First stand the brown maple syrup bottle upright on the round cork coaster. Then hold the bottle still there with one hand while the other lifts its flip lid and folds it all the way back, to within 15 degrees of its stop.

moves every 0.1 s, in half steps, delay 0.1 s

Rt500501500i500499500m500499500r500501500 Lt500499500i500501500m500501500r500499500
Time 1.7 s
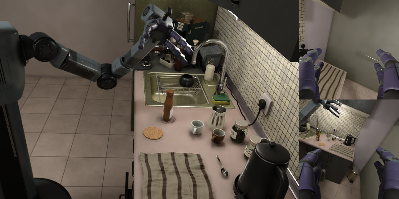C531 R384621404597519515521465409151t522413676i522587676m478587676r478413676e272693438 L521586481518517403409465477152t522588676i522412676m478412676r478588676e456663571

R506498506t500509500i500491500m500491500r500509500 L500500504500498500500t500491500i500509500m500509500r500491500
R515496514502498501500t500512500i500488500m500488500r500512500 L499502513503496499500t500488500i500512500m500512500r500488500
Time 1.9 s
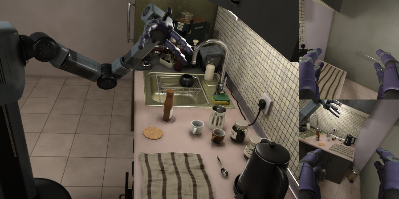C531 R384621404597519515521465409151t522413676i522586676m478586676r478414676e272693438 L521586481518517403409465477152t522587676i522413676m478413676r478587676e456663571

R532492532503496502500t500511500i500489500m500489500r500511500 L498504527504492500500t500489500i500511500m500511500r500489500
R551488550503496502500t500508499i500490499m500490499r500510499 L496508542509488501500t500492500i500511500m500511500r500489500
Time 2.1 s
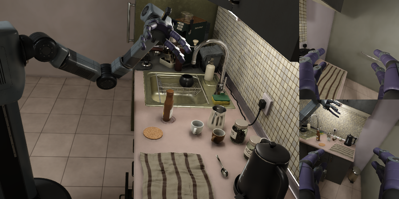C531 R387621407597519516522466409135t522423676i522577676m478577676r478423676e273693437 L521587483520518404410466475136t522577676i522423676m478423676r478577676e455663572

R565486563505496503500t500505500i500489500m500489500r500511500e533494466 L495512553512484500500t500495500i500510500m500510500r500490500
R572484570507494504500t500505500i500489500m500489500r500511500e546492460 L494512560512482500500t500495500i500504500m500504500r500496500
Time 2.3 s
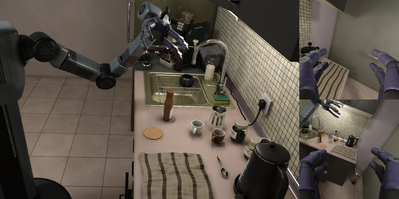C531 R393620413596520518524468408124t522428676i522571676m478571676r478429676e274692434 L520588488525521406411467469125t522573676i522428676m478428676r478572676e454664573

R576482572508492502500t500506500i500488500m500488500r500512500e556490455 L495512562512480500500t500494500i500504500m500504500r500496500
R576482572508492502500t500508500i500489500m500489500r500511500e562488456 L495510562513480501500t500501500i500506500m500506500r500494500
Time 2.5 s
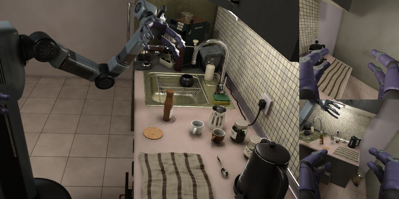C531 R401618421596521521526471408115t522430676i522564676m478564676r478436676e279691430 L520589495532525409414468461119t522570676i522432676m478432676r478568676e452665575

R576482572507494504500t500508500i500496500m500496500r500504500e572486459 L494510560513480501500t500493502i500519501m500519501r500481501
R576482575507494504500t500508500i500495500m500495500r500505500e579486466 L494512560513480501500t500499500i500501500m500501500r500499500
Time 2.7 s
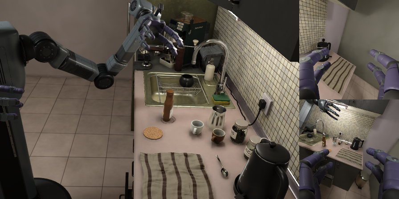C531 R410616429595522524529474408102t522436676i522557676m478557676r478443676e286690424 L520591502539529413417470453114t522569676i522436676m478436676r478564676e450666577

R576484575508492502500t500509500e584486474 L495514562512482500500t500490500i500510500m500510500r500490500
R577482573508492502500t500499500i500495500m500495500r500505500e589484482 L495512562512482500500t500501498i500491499m500491499r500509499
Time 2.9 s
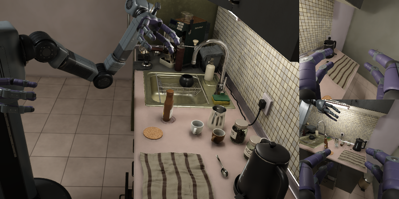C531 R418614437594522527532477408096t522441676i522556676m478556676r478444676e295688420 L519592509546533417421472445105t522565677i522441677m478441677r478559677e448667579

R577482573507492504500t500508500i500482499m500482499r500518499e592480488 L496510561513480501500
R576482575507492504500t500503500i500499500m500499500r500501500e591480497 L494512560513480501500
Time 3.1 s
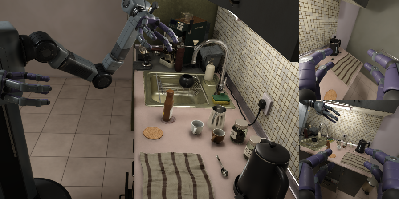C531 R427612445593523530535480409092t522442676i522553676m478553676r478447676e304686418 L519594516551537422425475439104t522563676i522441676m478441676r478559676e446667580

R574484574507494504500t500505500i500497500m500497500r500503500e589480503 L494512560513482501500t500501500
R577482573508494502500t500499500i500508500m500509500r500491500e588478509 L494512560513480501500
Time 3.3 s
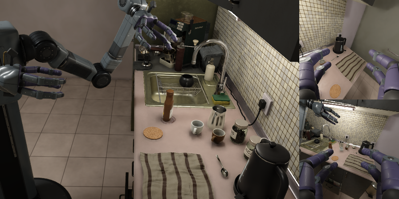C531 R435611453591524533538483409081t522447676i522547676m478547676r478453676e314684417 L519595523557540428430477432112t522566676i522435676m478435676r478565676e445667582

R577482573508492502500t500499500i500505500m500505500r500495500e585476514 L494510560513480498500
R577482573505492503500e584474521 L496512561512480500500
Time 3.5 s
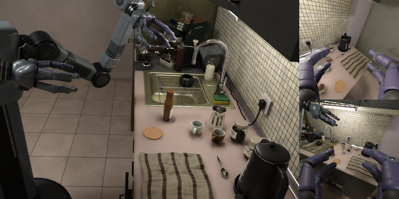C531 R444609461590524536540486410084t522446676i522550676m478550676r478450676e324681418 L518597530562543435436481426112t522566676i522435676m478435676r478565676e443668583

R577482573505494503500e580472526 L496512561513480501500e471492536
R577482573508494502500e577472528 L496512561513480501500e468490541
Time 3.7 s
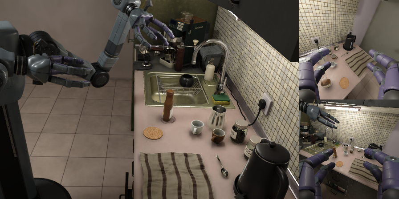C531 R452607469589524539543488411087t522446676i522553676m478553676r478447676e334678420 L518598537567546442441484420112t522566676i522435676m478435676r478565676e441668584

R576482575508494502500e573470533 L493512561513482501500e465492537
R576482575508494502500e569462528 L494512560512482500500e461492537
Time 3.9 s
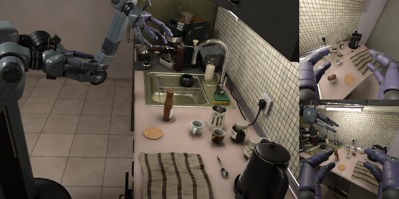C531 R460605477587524542545491411088t522446676i522553676m478553676r478447676e342675423 L518600544571549449448488416112t522566676i522435676m478435676r478565676e438667589

R576482572508492502500e559444499 L495512558512480500500e464494532
R574484571508492502500e550424472 L495512558512480500500e460490534
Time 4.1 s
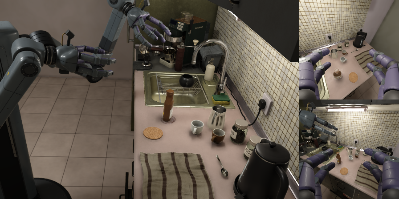C531 R469603486586525545548494412088t522446676i522553676m478553676r478447676e350671426 L517601551574551456454492412112t522566676i522435676m478435676r478565676e433666593

R567486560508494502500e541422471 L495510551512482500500e461490533
R554488550506496501500e536438487 L496508542509486501500e472494518
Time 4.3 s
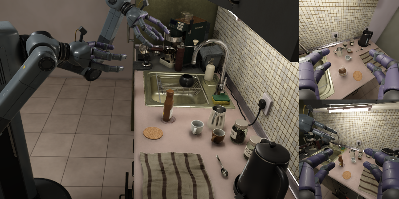C531 R477602493584525548550497414088t522446676i522553676m478553676r478447676e355662423 L517603558577553464460496408112t522565676i522435676m478435676r478565676e429666597

R538490537e526454495 L496506530506490501500
R525494525503498499500e515468495 L497504520504494500500
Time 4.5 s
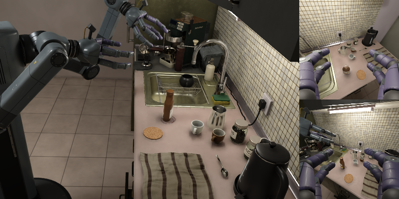C531 R482601498583525549551499414088t522446676i522553676m478553676r478447676e359655422 L517603562579554469465498406112t522565676i522435676m478435676r478565676e426665599

R513496510e508482495 L499502509503496499500
R503498502
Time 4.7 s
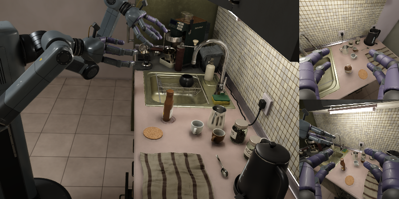C531 R485600501583524550552500414088t522446676i522553676m478553676r478447676e361651421 L517604564579554472466500406112t522565676i522435676m478435676r478565676e425665599

hold
hold
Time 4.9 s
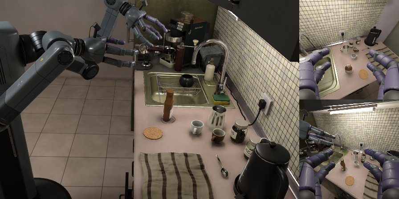C531 R485600501583524550552500414088t522446676i522553676m478553676r478447676e362651421 L517604564579554472467500406112t522565676i522435676m478435676r478565676e425665600

hold
R500502500 L500502500
R499508497e502508501 L500508500e500508500
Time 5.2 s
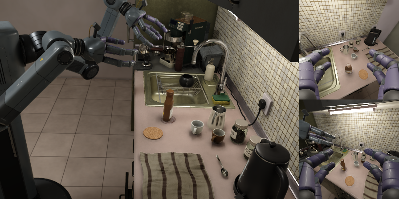C531 R485600501583524550552500414088t522446676i522553676m478553676r478447676e362651421 L517604564579554472467500406112t522565676i522435676m478435676r478565676e425665600

R498516499e502516501 L498516499e500516500
R500522500e502524501 L498524499e502524501
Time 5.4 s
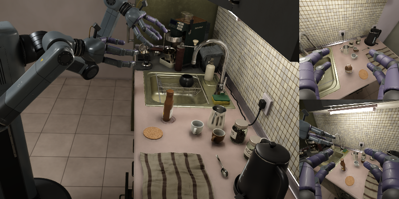C531 R485601501583524550552500414088t522446676i522553676m478553676r478447676e361652421 L517605564579554472467500406112t522565676i522435676m478435676r478565676e425666600

R500530500e502530501 L500530500e502530501
R500538500e500538500 L500538500e502538501
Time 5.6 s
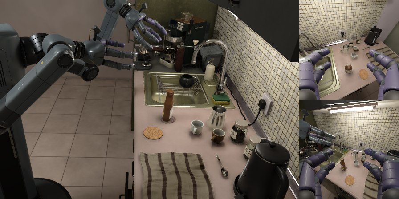C531 R485604501583524550552500414088t522446676i522553676m478553676r478447676e362654421 L516608564579554472467500406112t522565676i522435676m478435676r478565676e424669600

R500544500e500544500 L500544500e498544499
R498552499e497548501 L500552500e495550497
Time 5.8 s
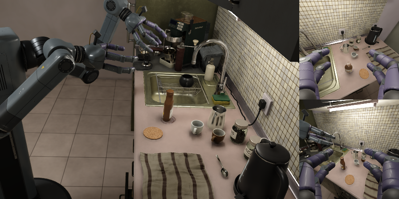C531 R485608501583524550552500414088t522446676i522553676m478553676r478447676e362658421 L517612564579554472467500406112t522565676i522435676m478435676r478565676e424673600

R498552499e496548500 L498550499e494548499
R500548500e498544499 L498546499e496546500
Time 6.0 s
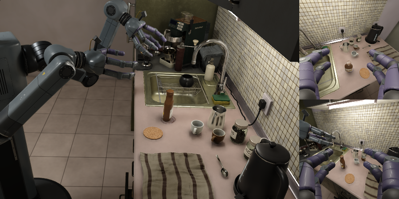C531 R485614501583524550552500414088t522446676i522553676m478553676r478447676e361664421 L517618564579554472467500406112t522565676i522435676m478435676r478565676e424678599

R500542500e500540500 L500542500e500542500
R498540499e502540501 L500542500e500542500
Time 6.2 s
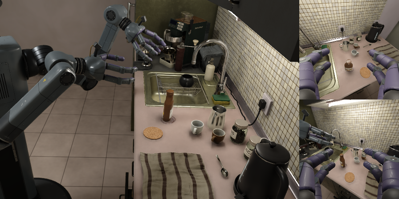C531 R485619501583524550552500414088t522446676i522553676m478553676r478447676e361669421 L517623564579554472467500406112t522565676i522435676m478435676r478565676e423684599

R498542499e502542501 L500542500e500542500
R500542500e502542501 L498542499e500542500
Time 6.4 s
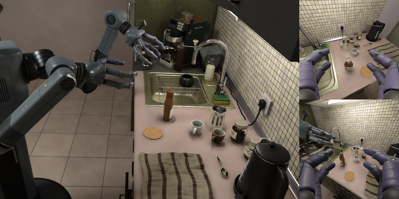C531 R485624501583524550552500414088t522446676i522553676m478553676r478447676e361673421 L517628564579554472467500406112t522565676i522435676m478435676r478565676e423688599

R500540500e502540501 L498538499e503540499
R498540499e500540500 L500540500e500540500
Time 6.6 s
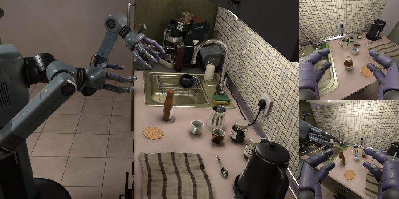C531 R485628501583524550552500414088t522446676i522553676m478553676r478447676e361678421 L517632564579554472467500406112t522565676i522435676m478435676r478565676e423693599

R498540499e500540500 L500540500e500540500
R500538500e502538501 L498538499e502538501
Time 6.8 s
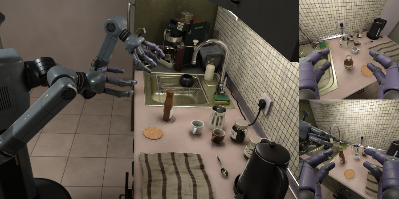C531 R485633501583524550552500414088t522446676i522553676m478553676r478447676e361683421 L517637564579554472467500406112t522565676i522435676m478435676r478565676e423697599

R500538500e502538501 L498536499e503538502
R498540499e502540501 L500540500e502540501
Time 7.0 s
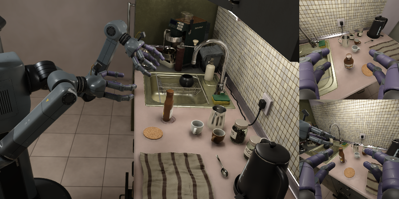C531 R485637501583524550552500414088t522446676i522553676m478553676r478447676e361687421 L517641564579554472467500406112t522565676i522435676m478435676r478565676e423702599

R498544499e500542500 L500544500e498544499
R500542500e500540500 L500542500e500542500
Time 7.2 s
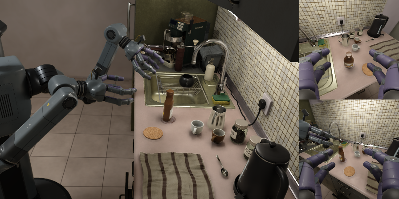C531 R485642501583524550552500414088t522446676i522553676m478553676r478447676e361692421 L517646564579554472467500406112t522565676i522435676m478435676r478565676e424706599

R500540500e502540501 L498540499e500542500
R500542500e502542501 L498542499e500542500
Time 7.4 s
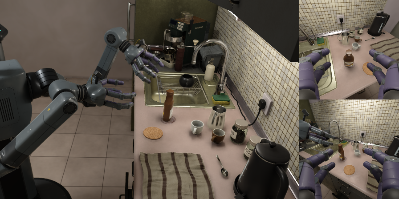C531 R485647501583524550552500414088t522446676i522553676m478553676r478447676e361696420 L517650564579554472467500406112t522565676i522435676m478435676r478565676e423711599

R498542499e502542501 L500542500e500542500
R498542499e500542500 L500540500e502540501
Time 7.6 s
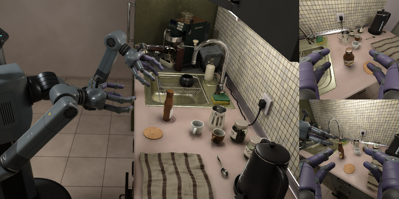C531 R485651501583524550552500414088t522446676i522553676m478553676r478447676e361701421 L517655564579554472467500406112t522565676i522435676m478435676r478565676e423716599

R500540500e502540501 L500540500e503540499
R500540500e502540501 L498542499e500542500
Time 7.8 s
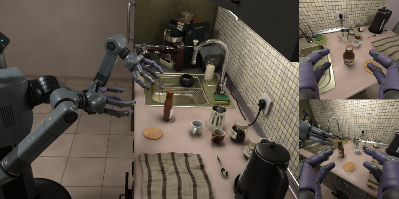C531 R485656501583524550552500414088t522446676i522553676m478553676r478447676e361706421 L517660564579554472467500406112t522565676i522435676m478435676r478565676e423720599

R499540502e502540501 L500542500e500542500
R497542501e500542500 L499542502e500542500
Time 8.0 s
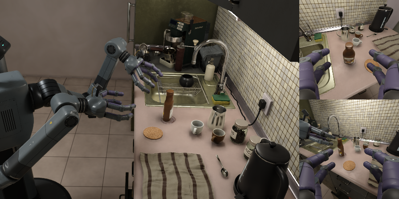C531 R485660501583524550552500414088t522446676i522553676m478553676r478447676e361710421 L517664564579554472467500406112t522565676i522435676m478435676r478565676e423725599

R498542499e500542500 L500540500e502540501
R501542498e500542500 L498542499e500542500
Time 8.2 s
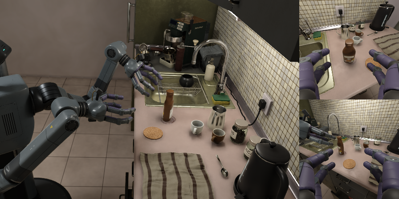C531 R485665501583524550552500414088t522446676i522553676m478553676r478447676e361715421 L517669564579554472467500406112t522565676i522435676m478435676r478565676e423730599

R500540500e502540501 L498540499e503540499
R499534502e503538502 L500534500e506536501
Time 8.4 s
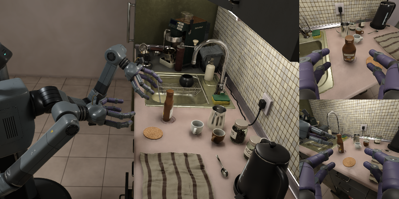C531 R485670501583524550552500414088t522446676i522553676m478553676r478447676e361720421 L517674564579554472467500406112t522565676i522435676m478435676r478565676e423734599

R498526499e506532501 L500526500e510528504
R498518499e504520500 L498518499e506520501
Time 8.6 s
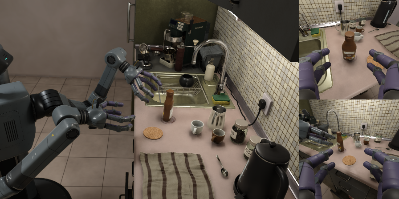C531 R485674501583524550552500414088t522446676i522553676m478553676r478447676e361724421 L517678564579554472467500406112t522565676i522435676m478435676r478565676e424739599

R500508500e502510501 L498508499
hold
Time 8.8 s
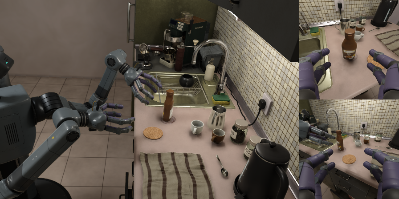C531 R485676501583524550552500414088t522446676i522553676m478553676r478447676e362727421 L517680564579554472467500406112t522565676i522435676m478435676r478565676e425741600

hold
R498502499
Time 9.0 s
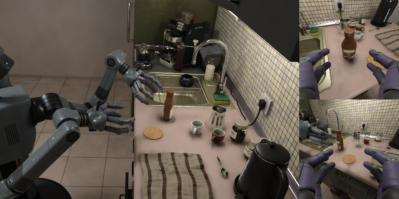C531 R485676501583524550552500414088t522446676i522553676m478553676r478447676e362727421 L517680564579554472467500406112t522565676i522435676m478435676r478565676e425741600

L500502500
hold
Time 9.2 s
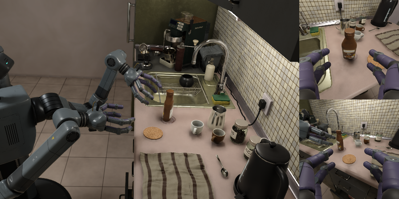C531 R485676501583524550552500414088t522446676i522553676m478553676r478447676e362727421 L517680564579554472467500406112t522565676i522435676m478435676r478565676e425741600

L503502499t500492500i500505500m500505500r500495500
L509508496
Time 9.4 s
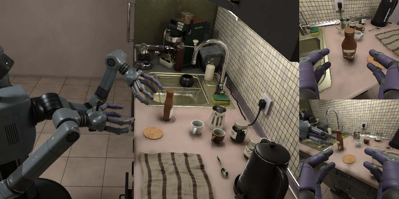C531 R485676501583524550552500414088t522446676i522553676m478553676r478447676e362727421 L517680564579554472467500406112t522565676i522435676m478435676r478565676e425741600

L521516492t500494500i500505500m500505500r500495500
L533524488t500499500i500505500m500505500r500495500
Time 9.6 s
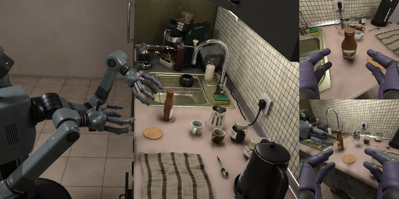C531 R485676501583524550552500414088t522446676i522553676m478553676r478447676e362727421 L518681564579554472467500406101t522559676i522439676m478439676r478561676e425742600

L541528487i500505500m500505500r500495500
L543530484500498500500i500505500m500505500r500495500
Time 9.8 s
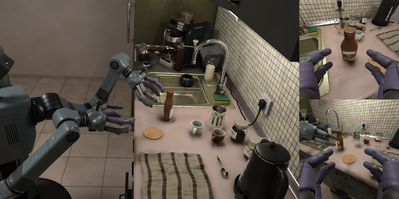C531 R485676501583524550552500414088t522446676i522553676m478553676r478447676e362727421 L522684562579554472467500406098t522558676i522441676m478441676r478559676e424742599

L543530484t500498500i500505500m500505500r500495500
L542530486t500497500i500505500m500505500r500495500
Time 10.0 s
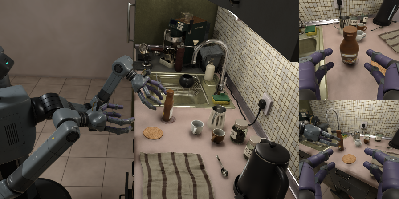C531 R485676501583524550552500414088t522446676i522553676m478553676r478447676e362727421 L527688560579555473468500405096t522559676i522444676m478444676r478556676e424742599

L538528488t500496500i500505500m500505500r500495500
L531522488t500496500i500505500m500505500r500495500
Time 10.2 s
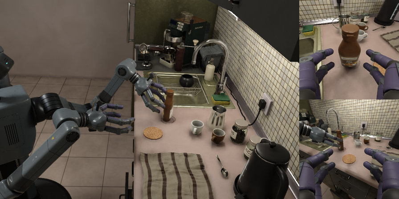C531 R485676501583524550552500414088t522446676i522553676m478553676r478447676e362727421 L532691559579555473468500405091t522556676i522447676m478447676r478553676e424743599

L522516490t500496500i500505500m500505500r500495500
L515510495t500495500i500505500m500505500r500495500
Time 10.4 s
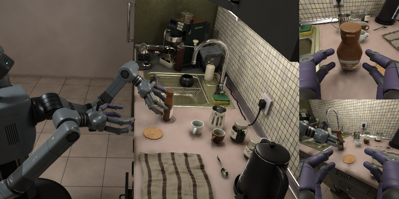C531 R485676501583524550552500414088t522446676i522553676m478553676r478447676e362727421 L535693558579555473468500405085t522554676i522450676m478450676r478550676e424743599

L508504498t500495500i500505500m500505500r500495500
Lt500495500i500505500m500505500r500495500
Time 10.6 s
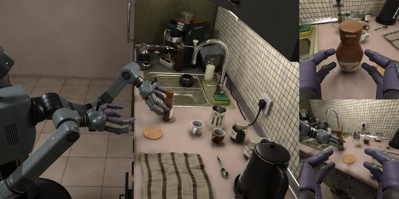C531 R485676501583524550552500414088t522446676i522553676m478553676r478447676e362727421 L537694557579555473468500405080t522551676i522452676m478452676r478548676e425743599

Lt500495500i500505500m500505500r500495500
L498500499t500495500i500505500m500505500r500495500
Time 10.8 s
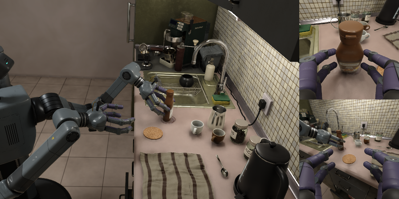C531 R485676501583524550552500414088t522446676i522553676m478553676r478447676e362727421 L537694557579555473468500405074t522548676i522455676m478455676r478545676e425743599

R500500500 Lt500495500i500505500m500505500r500495500
Lt500495500i500505500m500505500r500495500
